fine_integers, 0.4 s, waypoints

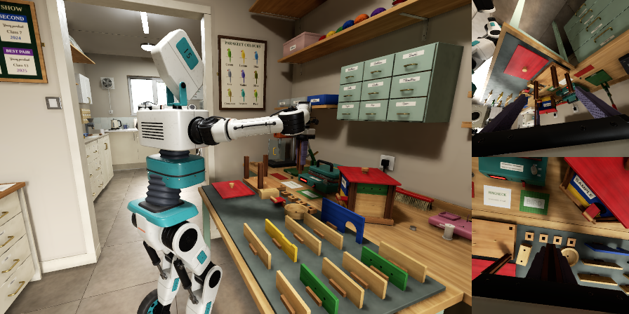R 440 -465 1009, 0 0 -100, -54 -84 0, 26. L 479 137 1095, 17 -71 -68, 97 23 0, 128. Base. Camera -559 -839 1240, 77 60 -20, 62 -79 0
44031,-46536,100867,30135,-8796,-51,2560,47861,13681,109485,15001,19010,-6537,12800,0,0,0

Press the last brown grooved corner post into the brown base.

51676,-36610,110303,30159,-8794,-42,0,47848,13707,109469,14998,19003,-6548,12800,-1,-1,-1
